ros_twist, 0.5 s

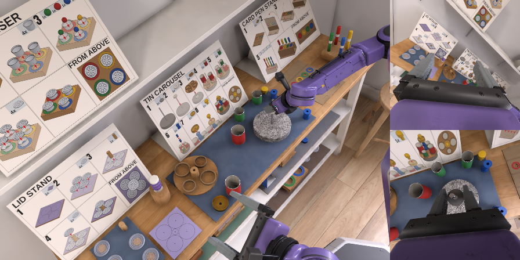R 464 -425 138, 48 -39 -78, -64 -77 0, 39. L 518 183 478, 83 -49 -26, -35 -83 44, 94. Camera 423 466 1173, 24 -57 -79, -97 -20 -15

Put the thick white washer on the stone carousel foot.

right_twist: {linear: {x: 0.002, y: 0.000, z: -0.107}, angular: {x: 0.00, y: 0.00, z: 0.00}}
right_gripper: {position: 0.028}
left_twist: {linear: {x: 0.000, y: 0.000, z: 0.000}, angular: {x: 0.00, y: 0.00, z: 0.00}}
left_gripper: {position: 0.094}
